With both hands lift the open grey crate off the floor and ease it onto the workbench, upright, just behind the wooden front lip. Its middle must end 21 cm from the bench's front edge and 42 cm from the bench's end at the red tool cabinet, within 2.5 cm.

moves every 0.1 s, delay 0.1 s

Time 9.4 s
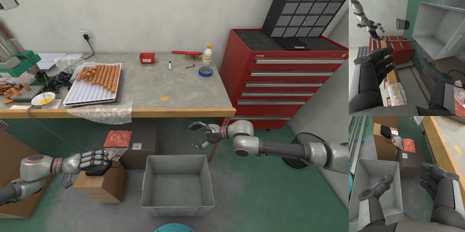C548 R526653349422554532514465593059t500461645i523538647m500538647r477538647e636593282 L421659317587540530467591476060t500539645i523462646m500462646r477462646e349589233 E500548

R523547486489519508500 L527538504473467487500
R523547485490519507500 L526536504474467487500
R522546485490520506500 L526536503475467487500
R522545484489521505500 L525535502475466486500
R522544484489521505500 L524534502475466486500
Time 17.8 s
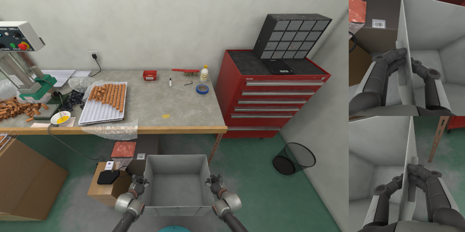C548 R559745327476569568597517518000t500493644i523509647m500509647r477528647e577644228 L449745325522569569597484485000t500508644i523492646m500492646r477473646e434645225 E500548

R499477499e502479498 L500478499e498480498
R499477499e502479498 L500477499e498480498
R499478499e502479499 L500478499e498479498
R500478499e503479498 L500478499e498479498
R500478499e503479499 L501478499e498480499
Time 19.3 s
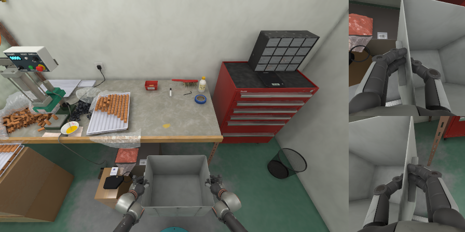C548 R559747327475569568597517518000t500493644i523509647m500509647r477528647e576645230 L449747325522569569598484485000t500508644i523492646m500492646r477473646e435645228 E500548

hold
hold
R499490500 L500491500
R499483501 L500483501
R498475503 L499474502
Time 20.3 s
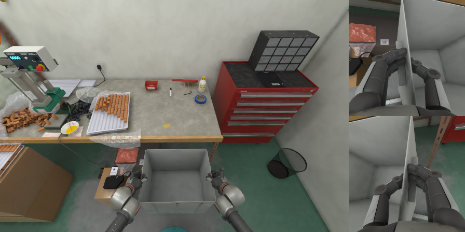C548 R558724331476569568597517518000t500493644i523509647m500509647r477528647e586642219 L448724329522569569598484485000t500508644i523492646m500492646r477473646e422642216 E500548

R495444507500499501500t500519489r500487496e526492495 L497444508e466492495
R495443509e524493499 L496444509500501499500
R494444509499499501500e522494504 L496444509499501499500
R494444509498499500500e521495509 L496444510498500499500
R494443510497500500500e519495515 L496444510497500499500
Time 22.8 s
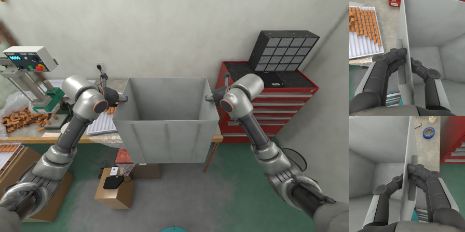C548 R545613386475574562597519517000t500493644i523508647m500509647r477527646e593622290 L435613384522574563598483486000t500508644i523492646m500492647r477473646e392619283 E500548

R495500551504500500500 L497499552504500499500e514487527
R495499552 L497500552503500500500e516484529
R496500552502500501500 L497500552503500500500e517482530
R496500551503500501500 L497499552e518480530
R496499551 L498499551503500499500e520477531
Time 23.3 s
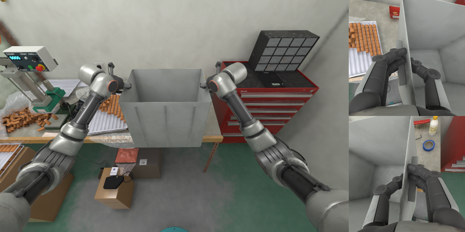C548 R542616415475572565597518517000t500493644i523509647m500509647r477527646e584611305 L432616413522572566598483485000t500508644i523492647m500492647r477474646e401610299 E500548

R496499551503500500500 L498499551e522473531
R496501549 L498501549e524470531
R496507541503500501500 L498506542502500500500e524472527
R497511533 L499512533503500500500e523477521
R499516520 L500516520e517485513
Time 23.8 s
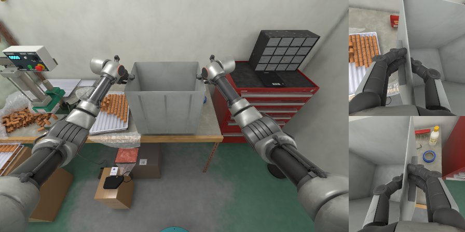C548 R541622440475570566597518518000t500493644i523509647m500509647r477527646e571595317 L431622438523570567597483485000t500508644i523492647m500492647r477474646e414596313 E500548

R499516508 L500517508e512494507
R499513501 L500513501e507499503
R499506499 L500507499e504499501
R499501498 L501501498e502500501
Le499500501
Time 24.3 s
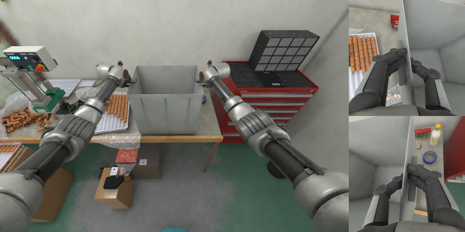C548 R540631443475570567597517518000t500493644i523509647m500509647r477527646e567592319 L431631441522570568597484485000t500508644i523492647m500492647r477474646e418594315 E500548

hold
hold
hold
hold
hold
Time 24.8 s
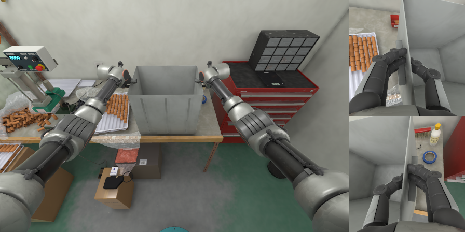C548 R540631443475570567597517517000t500493644i523509647m500509647r477527646e567592319 L431631441522570568598484485000t500508644i523492647m500492647r477474646e417594315 E500548

R499495497 L500496498
R499497497 L500498498
R499499498 L501499498i500512495m500514494r500511498
R499499498 L501499498
R499498498 L501499497
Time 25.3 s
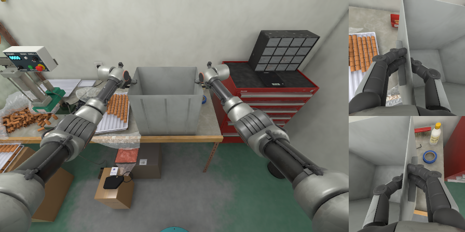C548 R540633443475570567597517517000t500493644i523509647m500509647r477527646e566592319 L431633441522570568598484485000t500508644i523492647m500492647r477473646e418594315 E500548

R500499497 L501498497
R499499497 L500500497
R499501498 L500501498
R499502499 L500503499
R500497499500500500500 L500497499500500500500
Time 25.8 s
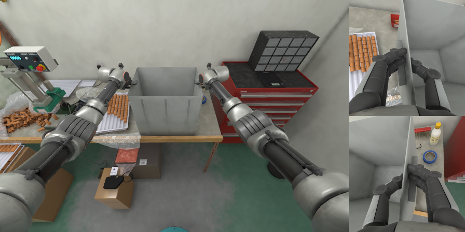C548 R540633444475569568597517518000t500493644i523509647m500509647r477527646e566593320 L430633442522569569598484485000t500508644i523492647m500492647r477474646e418595317 E500548

hold
hold
hold
hold
hold
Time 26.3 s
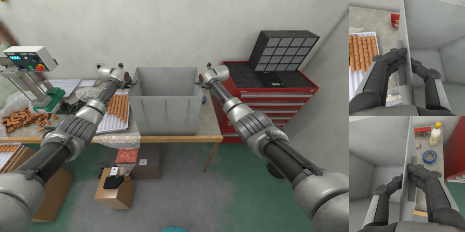C548 R540633443476570567597517517000t500492644i523508647m500509647r477527646e566593319 L430633442522570568598484485000t500508644i523492647m500492647r477474646e418595316 E500548

R499500500t500513493i500491496m500491496r500492498 L501501500500501499500t500486493i500508497m500509496r500507499
R499501500t500503499i500498499m500498499r500498500 Lt500497498i500502499m500502499r500502499
R499502499500499501500t500499500i500501500m500501500r500501500 L501502499t500501500i500499500m500499500r500499500
R500503499t500499500i500501500m500501500r500501500 L502503499t500501500i500499500m500499500r500499500
R500502500t500498500i500502500m500502500r500502500 L502502500t500502500i500498500m500498500r500498500
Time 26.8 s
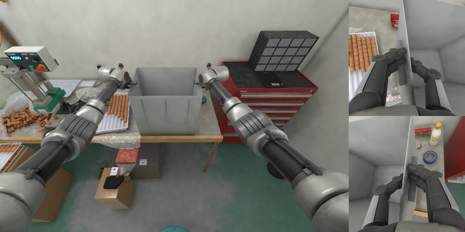C548 R540633444475569568597518518002t500491645i523510647m500510647r477529646e566593320 L431633442522569569597483485002t500510645i523490647m500490647r477472646e419594317 E500548

R500501500t500498500i500502500m500502500r500502500 L501501500t500503500i500498500m500498500r500498500
R500497500t500490499i500510499m500510499r500507500 L501498500t500510500i500491499m500491499r500494500
R500492500t500484500i500516499m500516499r500514500 L500493500t500516500i500489498m500489498r500487500
R500483496t500479500i500516499m500516499r500517500 L499484496t500520500i500482499m500482499r500482500
R501475490t500479500i500518500m500518500r500518500 L499475489t500520500i500481500m500481500r500482500
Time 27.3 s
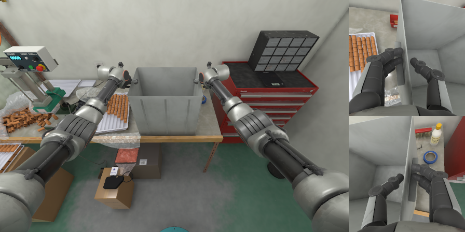C548 R540630443475570567597518518028t500478645i523524646m500524646r477541646e567593319 L431629441523569568597483485026t500522645i523479646m500479646r477460647e417595316 E500548

R501469480t500485500r500510500 L500469480r500490500
R500465471r500504500 L500465471t500509500r500498500
R500465463m500503500r500499500e524521485 L500465463r500503500e473517480
R500467458r500497500e524520484 L500467458r500504500
R500472455r500495500e520519483 L500472455r500505500
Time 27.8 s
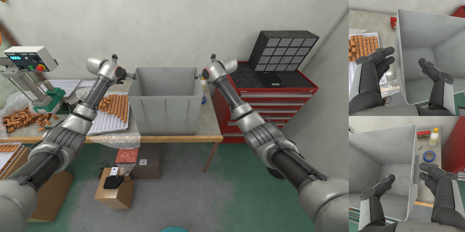C548 R540611427475569568597518518054t500464645i523535646m500535646r477549646e579604312 L431611425522569569597484485054t500536645i523465646m500465646r477452647e405603307 E500548

R500477456r500495500e516517484 L500477456r500505500
R500482462r500495500 L500482461r500505500
R500487468r500495500 L500486468r500505500
R500492478r500495500 L500492478r500505500
R500496488r500495500 L500497488r500505500
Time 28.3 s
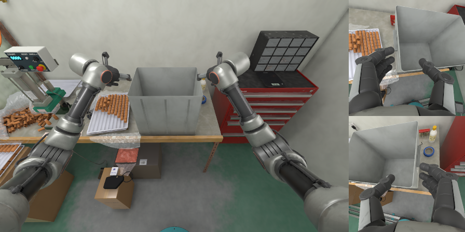C548 R541602408475569568597518518054t500463645i523535646m500535646r477542646e585611306 L431602406522569569597484485054t500537645i523465646m500465646r477459647e397609299 E500548

R500500495r500495500 L500500495r500505500
Rr500495500
hold
hold
hold
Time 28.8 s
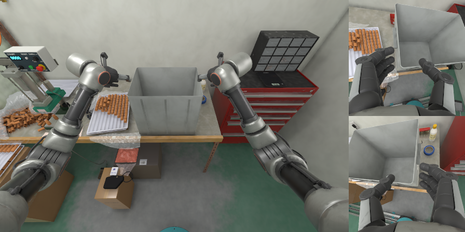C548 R541602406475569567597518518054t500463645i523535646m500535646r477537646e585612305 L431602404523569568597483485054t500537645i523465646m500465646r477464647e397610298 E500548

hold
hold
hold
hold
hold
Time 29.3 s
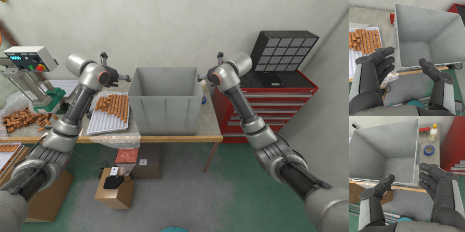C548 R541602406475569567597518518054t500463645i523535646m500535646r477536646e585612305 L431602404523569568597483485054t500537645i523465646m500465646r477464647e397610298 E500548

hold
hold
hold
hold
hold
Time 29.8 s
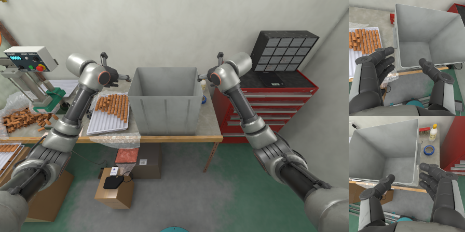C548 R541602406475569567597518518054t500463645i523535646m500535646r477536646e585612305 L431602404523569568597483485054t500537645i523465646m500465646r477464647e397610298 E500548

done
